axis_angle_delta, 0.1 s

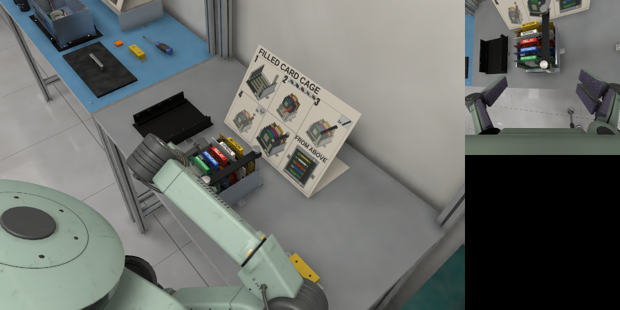R 535 39 249, 55 7 -83, -37 -87 -32, 118. Base. Camera 75 -324 989, 57 32 -76, 48 -88 0

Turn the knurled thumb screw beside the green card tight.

position: -0.2 0.0 0.3; rotation: 0.17 -0.99 0.02 1.2; gripper: 12.0
base: 0.0 0.0 0.0
